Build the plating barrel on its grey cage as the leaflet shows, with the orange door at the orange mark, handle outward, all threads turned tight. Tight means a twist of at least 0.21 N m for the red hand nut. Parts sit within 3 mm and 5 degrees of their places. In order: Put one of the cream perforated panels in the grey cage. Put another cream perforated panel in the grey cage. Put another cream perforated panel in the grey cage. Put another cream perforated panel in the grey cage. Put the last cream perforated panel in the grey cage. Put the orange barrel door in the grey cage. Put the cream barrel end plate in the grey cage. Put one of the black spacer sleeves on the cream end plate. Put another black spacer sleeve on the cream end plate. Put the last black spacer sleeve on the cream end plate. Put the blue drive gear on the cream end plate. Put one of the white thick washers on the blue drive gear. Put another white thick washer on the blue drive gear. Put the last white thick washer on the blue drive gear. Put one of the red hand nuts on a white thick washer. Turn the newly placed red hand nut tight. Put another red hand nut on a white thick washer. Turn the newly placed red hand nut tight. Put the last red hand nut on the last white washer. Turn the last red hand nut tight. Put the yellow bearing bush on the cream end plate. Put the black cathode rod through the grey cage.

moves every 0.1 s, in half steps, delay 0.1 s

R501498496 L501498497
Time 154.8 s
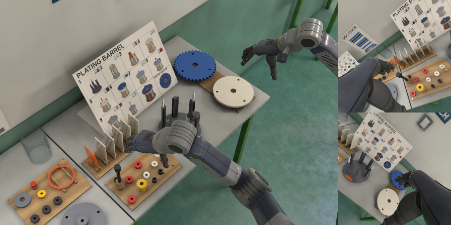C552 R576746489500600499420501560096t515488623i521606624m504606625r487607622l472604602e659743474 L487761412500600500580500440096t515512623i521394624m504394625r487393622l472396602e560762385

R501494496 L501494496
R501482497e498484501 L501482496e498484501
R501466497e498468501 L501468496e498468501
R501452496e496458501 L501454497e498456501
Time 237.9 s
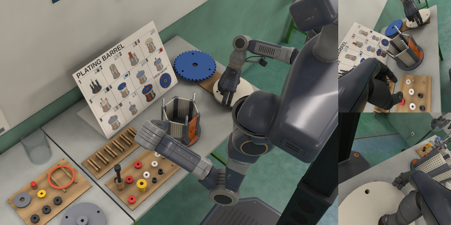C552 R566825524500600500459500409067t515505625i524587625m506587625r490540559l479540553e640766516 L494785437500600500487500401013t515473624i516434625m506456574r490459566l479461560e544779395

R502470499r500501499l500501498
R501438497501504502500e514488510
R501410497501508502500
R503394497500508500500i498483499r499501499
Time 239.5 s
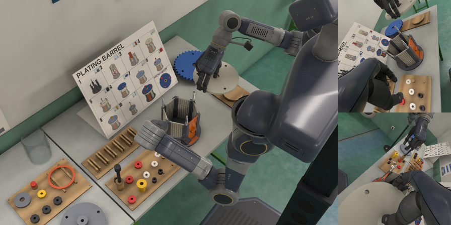C552 R536779502500600500440500420067t515505625i524587625m506587625r490542556l478542551e619756532 L494785438500600500487500401015t515474624i515433625m506456574r490459566l479461560e545779395

R413508434501510502500e413490497
R415508434501510502500e413488493
R416508437501508502500e416486488
R430506449501508502500e428486486
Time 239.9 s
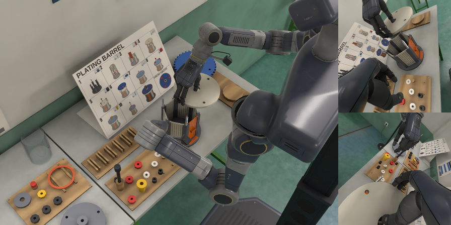C552 R519781489500600500435500424067t515505625i524587625m506587625r490542556l478542551e600754532 L494785437500600500487500401015t515474624i515433625m506456574r490459566l479461560e545779395

R450504464
R470502480501504502500
hold
R500498500
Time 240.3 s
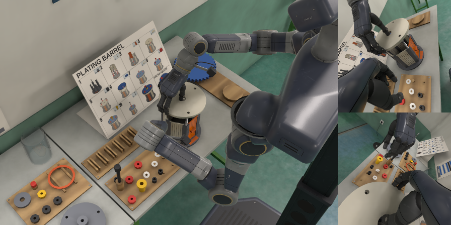C552 R504782478500600500431500428067t515505625i524587625m506587625r490542556l478542551e588752529 L494785437500600500487500401015t515474624i515433625m506456574r490459566l479461560e544780395

hold
hold
hold
R502500499502500499500
R504500501
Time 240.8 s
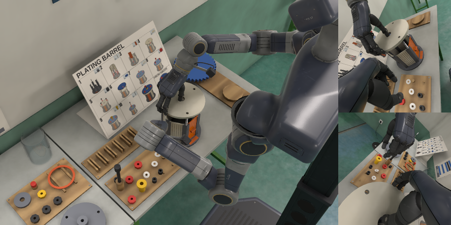C552 R504782478499600500431499428067t515505625i524587625m506587625r490542556l478542551e588752529 L494785437500600500487500401015t515474624i515433625m506456574r490459566l479461560e544780395

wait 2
R503498501
hold
R502498499
R501502497501500496500
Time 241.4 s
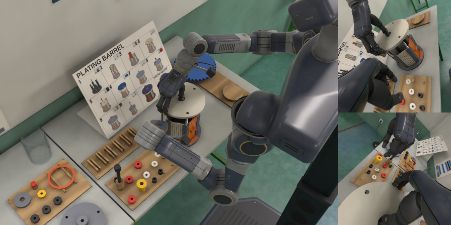C552 R504782479499600500431500428067t515505625i524587625m506587625r490542556l478542551e589752529 L494785437500600500487500401015t515474624i515433625m506456574r490459566l479461560e544780395

R499508498502502493500
R500508500
R502508499
R502508499
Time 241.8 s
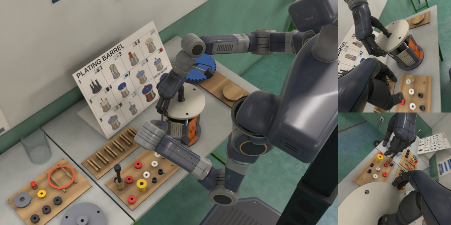C552 R504784479503600501430502428067t515505625i524587625m506587625r490542556l478542551e587752529 L494785437500600500487500401015t515474624i515433625m506456574r490459566l479461560e544780395

R502508499
hold
hold
hold
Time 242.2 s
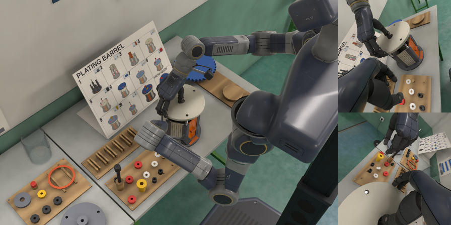C552 R504786479502600501430502428067t515505625i524587625m506587625r490542556l478542551e588752528 L494785437500600500487500401015t515474624i515433625m506456574r490459566l479461560e544780395

R504516499
R504534499
R502540499
R502538499
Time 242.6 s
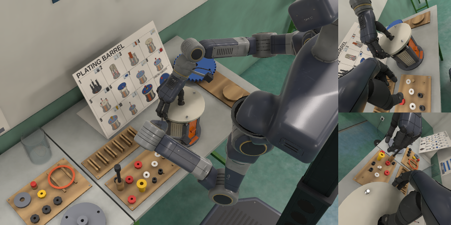C552 R504790479503600501430502429067t515505625i524587625m506587625r490542556l478542551e589754527 L494785437500600500487500401015t515474624i515433625m506456574r490459566l479461560e544780395

R504530499
R504520499
R502508499
hold
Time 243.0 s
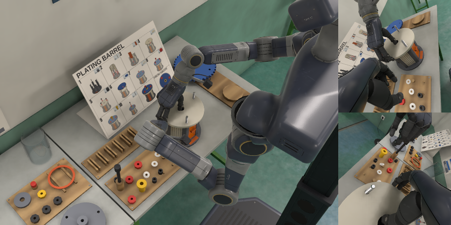C552 R504797479502600501430502428067t515505625i524587625m506587625r490542556l478542551e591757525 L494785437500600500487500401015t515474624i515433625m506456574r490459566l479461560e544780395

hold
R502498499
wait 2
Le496498487
Le493498479
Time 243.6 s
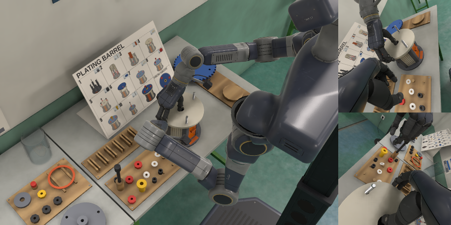C552 R504797479502600501430502428067t515505625i524587625m506587625r490542556l478542551e591757525 L494785437500600500487500401015t515474624i515433625m506456574r490459566l479461560e544780395

Le493498479
Le493498479
Le492496477
Le492496475
